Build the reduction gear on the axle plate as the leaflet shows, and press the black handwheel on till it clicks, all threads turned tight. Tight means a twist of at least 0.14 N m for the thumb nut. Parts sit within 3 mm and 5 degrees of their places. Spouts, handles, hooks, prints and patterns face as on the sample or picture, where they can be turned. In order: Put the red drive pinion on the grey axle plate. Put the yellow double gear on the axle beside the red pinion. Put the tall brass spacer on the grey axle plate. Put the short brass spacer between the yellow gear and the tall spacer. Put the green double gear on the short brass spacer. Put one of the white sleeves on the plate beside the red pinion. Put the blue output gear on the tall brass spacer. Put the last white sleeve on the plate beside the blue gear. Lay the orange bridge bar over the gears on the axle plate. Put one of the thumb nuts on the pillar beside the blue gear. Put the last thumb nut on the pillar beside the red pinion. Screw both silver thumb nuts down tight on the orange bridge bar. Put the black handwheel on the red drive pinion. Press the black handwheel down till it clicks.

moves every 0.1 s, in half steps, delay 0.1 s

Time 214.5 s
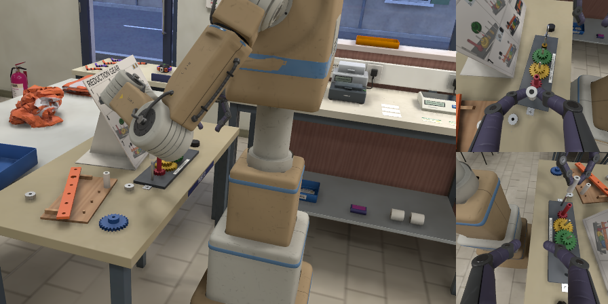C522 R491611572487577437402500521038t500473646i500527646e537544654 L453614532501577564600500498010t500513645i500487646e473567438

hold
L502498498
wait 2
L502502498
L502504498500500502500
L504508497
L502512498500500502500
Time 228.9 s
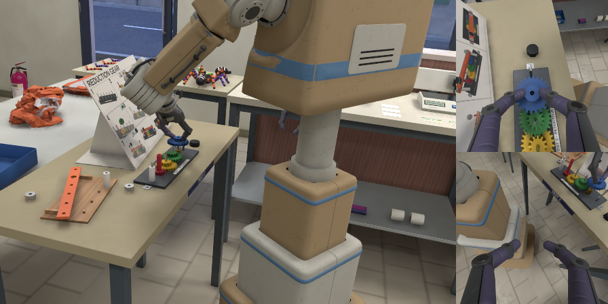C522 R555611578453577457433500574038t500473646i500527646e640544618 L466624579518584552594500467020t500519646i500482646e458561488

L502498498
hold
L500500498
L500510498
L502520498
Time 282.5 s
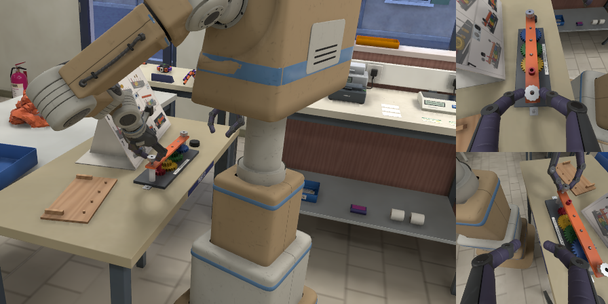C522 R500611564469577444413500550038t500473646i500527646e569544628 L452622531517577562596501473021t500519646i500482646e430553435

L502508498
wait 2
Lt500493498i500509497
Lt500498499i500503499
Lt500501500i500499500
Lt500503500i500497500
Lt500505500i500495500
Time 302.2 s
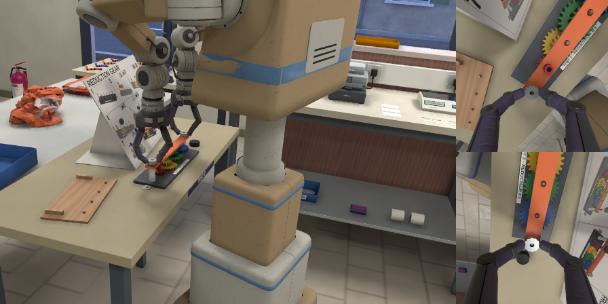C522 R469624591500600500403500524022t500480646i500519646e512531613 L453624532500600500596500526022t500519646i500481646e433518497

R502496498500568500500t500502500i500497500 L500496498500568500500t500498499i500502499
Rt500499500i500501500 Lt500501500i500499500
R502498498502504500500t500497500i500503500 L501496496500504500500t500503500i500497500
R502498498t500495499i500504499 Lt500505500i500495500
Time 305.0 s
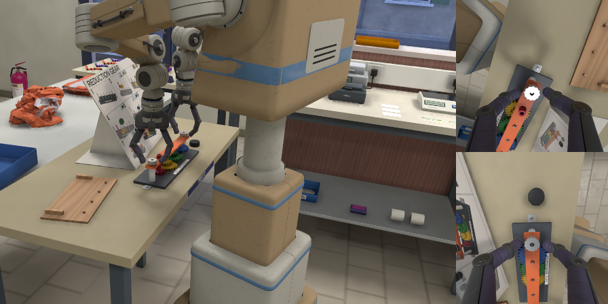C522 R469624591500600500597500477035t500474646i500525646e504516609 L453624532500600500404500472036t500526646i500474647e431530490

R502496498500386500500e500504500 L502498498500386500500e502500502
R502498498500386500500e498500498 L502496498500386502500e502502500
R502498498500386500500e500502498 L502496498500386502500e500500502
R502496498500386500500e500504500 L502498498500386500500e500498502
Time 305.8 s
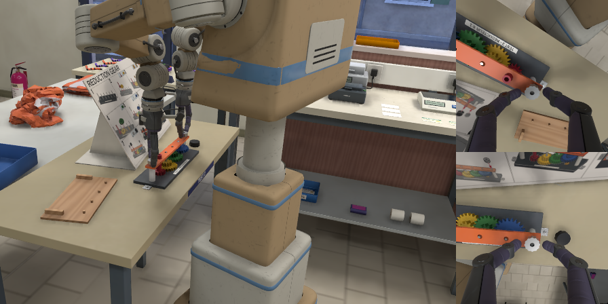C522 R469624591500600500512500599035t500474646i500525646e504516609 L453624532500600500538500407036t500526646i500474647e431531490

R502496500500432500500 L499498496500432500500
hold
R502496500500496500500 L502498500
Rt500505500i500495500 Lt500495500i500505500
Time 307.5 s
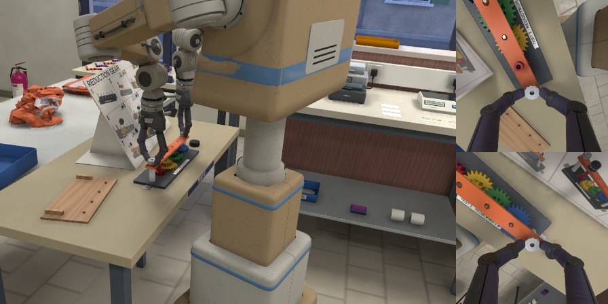C522 R469624591500600500462500593022t500481646i500520646e503514608 L453624532500600500578500437022t500520646i500481646e431535489

R502498498500594500500 L502496498500592500500e498476511
R502498500500612500500 L502496498500610502500
R502496500500612500500 L502496498500612500500
R502498500502612500500 L502496498500614500500
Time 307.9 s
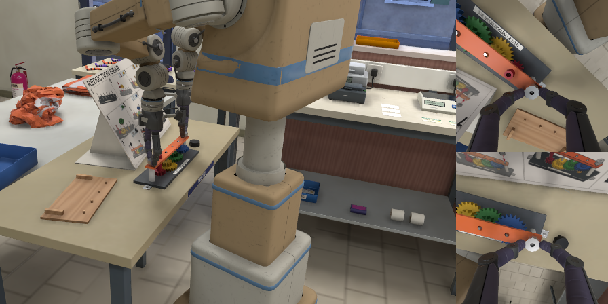C522 R469624591500600499516501599022t500481646i500520646e505517610 L453624532500600500535500406022t500519646i500481646e431531490

R502498498502614500500 L502496498500614500500e498470513
R502498498502616500500 L502498498500616500500
R502498498500614500500 L502496498500614500500
R504498497500614500500 L502496498500614500500e503470514
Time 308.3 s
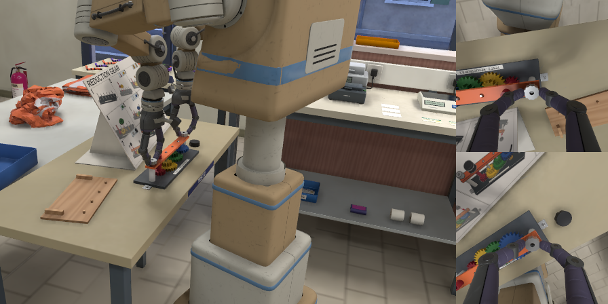C522 R469624591500600500583500555022t500481646i500520647e508523612 L453624532500600500454500411022t500519646i500481646e431526492

R504498497500614500500 L502496498500614500500
R502498498502614500500 L502496498498614500500
R502498498502616500500 L502498498498616500500
R502496498500612500500 L502496498500612500500e503486507
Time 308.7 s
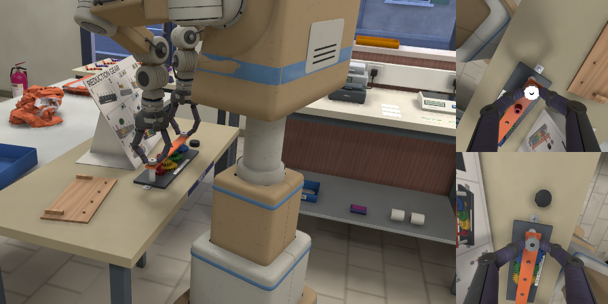C522 R469624591500600500597500474022t500481646i500520647e510528613 L453624532500600500403500475022t500519646i500481646e432520496

R504498497500612500500e504516497 L502496498500612500500e500496500
R501498496500614500500e499506496 L502498498500614500500e500502498
R501496496500612500500e497500496 L502498498500614500500e500502500
R501496496500614500500e497502496 L502496498500614500500e500500500
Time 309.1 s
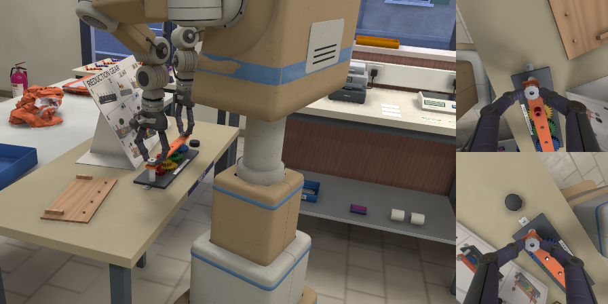C522 R469624591500600500546500411022t500481646i500520646e512531613 L453624532500600500416500555022t500519646i500481646e433519497

R502498498500614500500e495500497 L501496496500614500500e500500500
R501498496500614500500e495500495 L501496496500614500500e500500500
R501496496500614500500e497500494 L500498498500614500500e498500502
R501498496500614500500e497500496 L500498498500612500500e500502500
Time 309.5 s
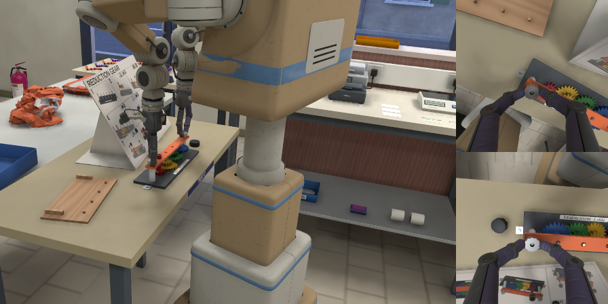C522 R469624591500600500465500406022t500481647i500520646e512531613 L453624532500600500485500599022t500519646i500481646e432518497

R502498498500616500500 L502496498500616500500e500498500
R500496498500614500500e497500496 L502496498500614500500e500498500
R502496498500612500500e495496497 L500496498500612500500e500502500
R502498498500616500500e495498497 L500498498500616500500e500504498
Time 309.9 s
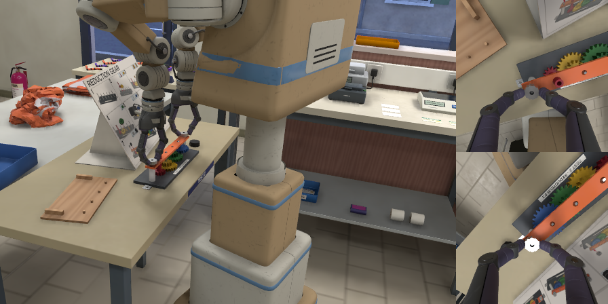C522 R469624591500600500407500462022t500481647i500519646e512532613 L453624532500600500562500578022t500519646i500481646e433518497

R502498498500616500500 L502498498500616500500e500498500
R502496498500616500500e497504496 L502496498500616500500
R502498498500606500500t500506498i500493498 L500496498500608500500t500495498i500507498
R502498498500566500500t500502499i500497499 L500496498500566500500t500498499i500502499
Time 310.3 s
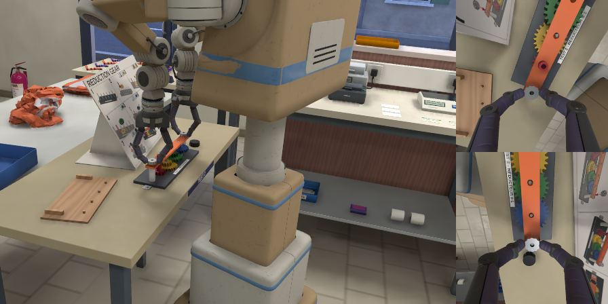C522 R469624591500600500410500544022t500481647i500520646e512532612 L453624532500600500600500505022t500519646i500481646e433517498

R502498498500526500500t500499500i500501500 L502496498500524500500t500501500i500499500
Rt500496500i500503500 Lt500503500i500497500
Rt500495500i500505500 Lt500505500i500495500
Rt500493500i500506500 L502498498500500500500
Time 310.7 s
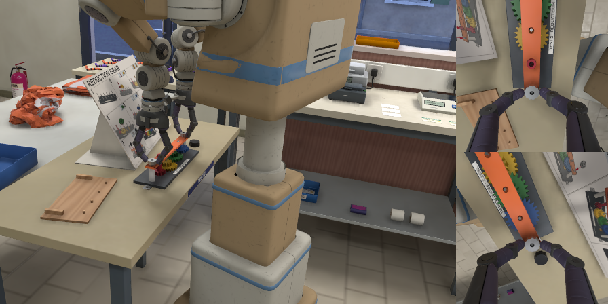C522 R469624591500600499427500569026t500479647i500521647e512533612 L453624532500600500597500476025t500521646i500479646e434515499

Rt500496500i500503500 Lt500503500
hold
R502496500502492500500 L502498498500492500500t500501500
R502496500500454500500t500501500 L502498498500454500500
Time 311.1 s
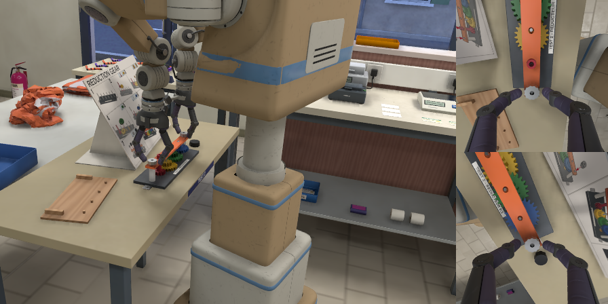C522 R469624591500600499427500568036t500473647i500526647e512533612 L453624532500600500597500476034t500525646i500475646e434515499

R502496498500412500500e490478500 L500498498500412500500
R502496498500392500500 L499498496500390500500
R502496498500388500500 L499496496502386502500
R502496498500384500500 L502498498502384502500
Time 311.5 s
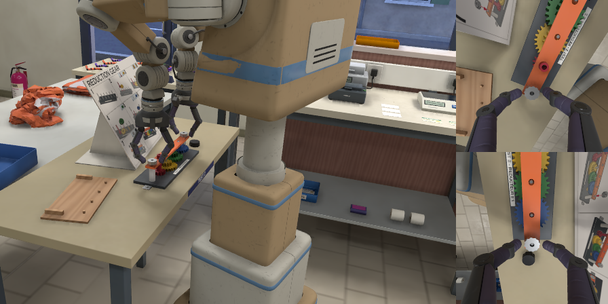C522 R469624591500600500403500523035t500474647i500526647e511530612 L453624532500600499596500528034t500526646i500475646e432519496

R502496498500384500500 L504498497500386500500
R502496498500384500500e485472495 L502498498500386500500
R502498498500386500500 L502498498500386500500
R502498498500388500500 L502498498500386500500
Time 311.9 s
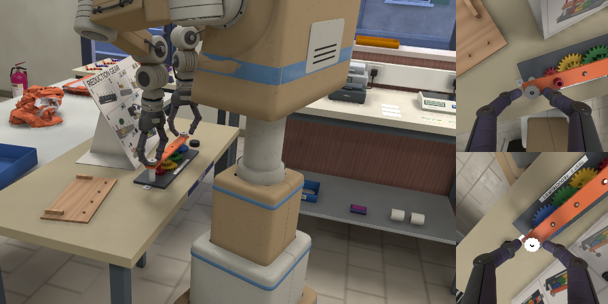C522 R469624591500600500419500442035t500474647i500526647e509525612 L453624532500600500543500590034t500526646i500475646e431525493

R502496498498386500500 L502498498500386500500
R502496498500386500500e486472488 L502498498500388500500e503518493
R502498498500388500500 L502496498500388502500e502506498
R502496498500388500500 L502496498500388502500e503500504
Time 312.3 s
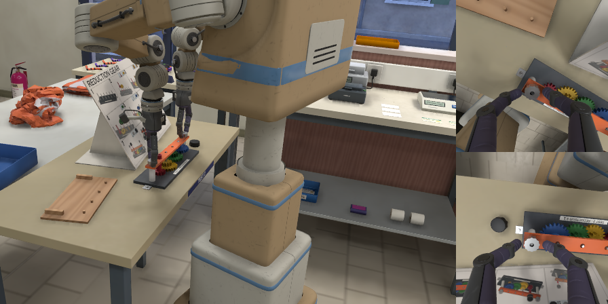C522 R469624591500600500489500401035t500474647i500526647e506520611 L453624532500600500462500592034t500526646i500475646e431530490

R502496498500388500500e493490493 L502498500500388500500e502502502
R502496500500386500500e497498496 L502498500500386500500e500498502
R504498499500386500500e497500496 L502498498500386500500e500500502
R502498498500386500500e497500496 L502496498500386500500e500498502
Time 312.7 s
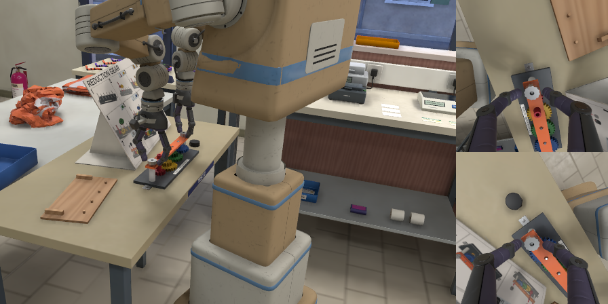C522 R469624591500600500566500425035t500474647i500526647e505516610 L453624532500600500406500534034t500526646i500475646e431531490

R502496498500386500500e500504498 L502496498500386500500e500494502
R502498498500386500500e500504500 L502498498500386500500e502500502
R502498500500388500500e500502498 L502498500500386500500e500500500
R502498498500384500500e498500498 L502498498500384500500e500500500
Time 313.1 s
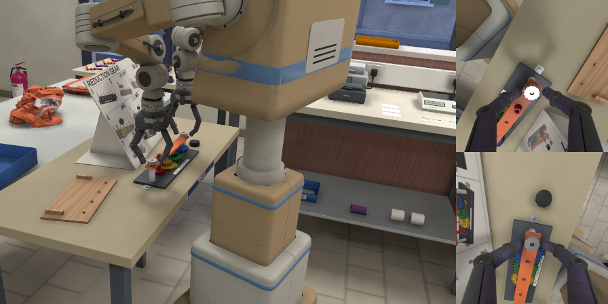C522 R469624591500600500600500497035t500474647i500526647e505516610 L453624532500600500411500454034t500526646i500475646e431530491

R502496498500386500500e500502498 L502496498500386502500e500500500
R502496498500386500500e500502500 L502496498500386500500e500498500
R502496498500384500500e500502498 L502498498500384500500e500500498
R502498498500384500500e500500498 L500498498500384500500e500498498
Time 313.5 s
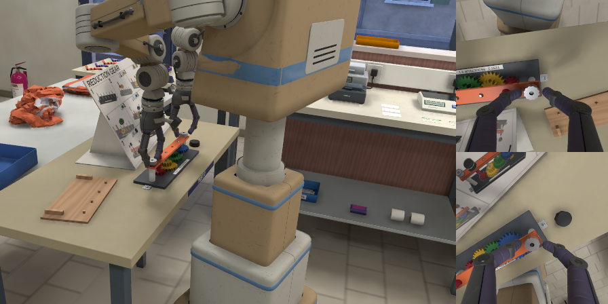C522 R469624591500600500569500572035t500474647i500526647e505517610 L453624532500600500475500403034t500526646i500475646e431530491

R502498498500386500500e500500498 L502498498500384502500
R502498500498384500500 L502496498500384502500
R502496500498392500500 L502498498500394500500
R502496498500434500500 L500498498502434500500
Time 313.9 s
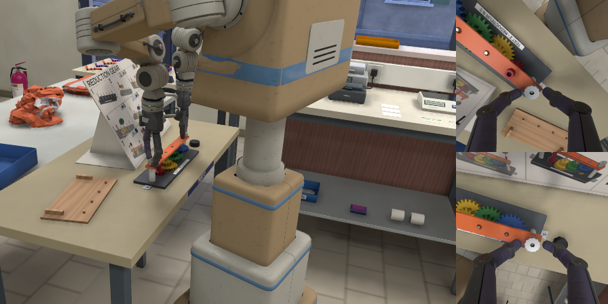C522 R469624591500600500491500600035t500474647i500526647e504516609 L453624532500600500556500417034t500526646i500475646e431533490

R502496498500474500500 L502498498
hold
Rt500506500i500495500 L504498497500500500500t500495500i500504500
L502498498
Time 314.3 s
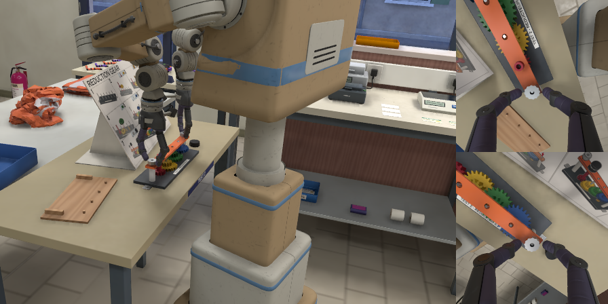C522 R469624591500600500462500592035t500474647i500526647e503514608 L453624532500600500578500437034t500526646i500475646e431535488

R502498498t500506499i500495500 Lt500495500i500504500
Rt500506499i500495500 Lt500495500i500504500
Rt500501500i500495500 Lt500495500i500504500
Rt500503499i500497499 Lt500500499i500501500
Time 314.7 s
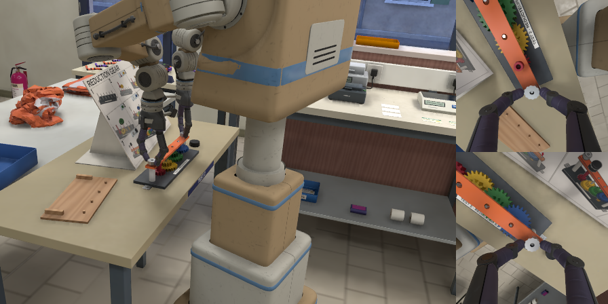C522 R469624591500600500462501593024t500480647i500521647e503514608 L453624532500600500578500437024t500520647i500479647e431535488

Rt500506498i500492497 Lt500497499i500504499
Rt500508497i500490496 Lt500493497i500509497
hold
Rt500508497 Lt500492498i500509497
hold
Lt500493498
Li500509497
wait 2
R502496500500544500500 L502496500500544500500e500484508
R502496500502588500500 L502496500500586500500
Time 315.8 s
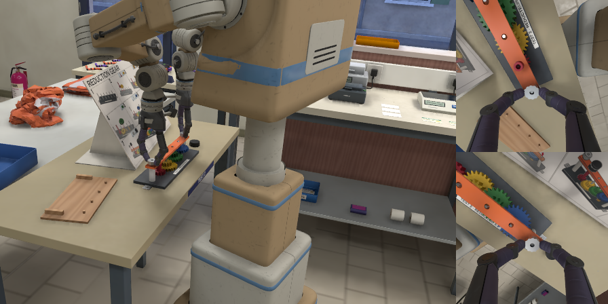C522 R469624591500600500465500594022t500481646i500520646e503514608 L453624532500600500576500435022t500519646i500480646e431535488

R502498500502606500500 L502496500500604500500
R502498498500606500500 L502496498500606500500
R504496497500606500500 L502498498500608500500e501472516
R504496499500606500500 L502498500500608500500
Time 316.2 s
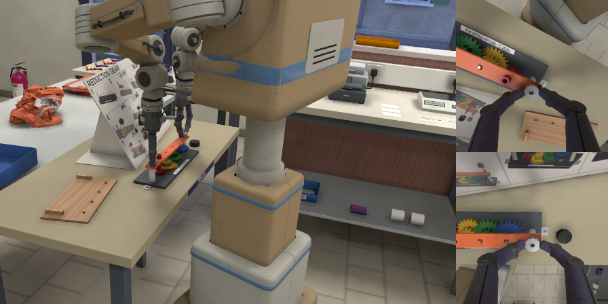C522 R469624591500600499539500592022t500481646i500520646e506518610 L453624532500600500511500401022t500519646i500480646e431530490

R502498498502608500500 L502496498500608500500
R502498498502606500500 L502496498500606500500
R504496497500606500500 L502496498500606500500
R504496497500606500500 L502496498500606500500e505472515
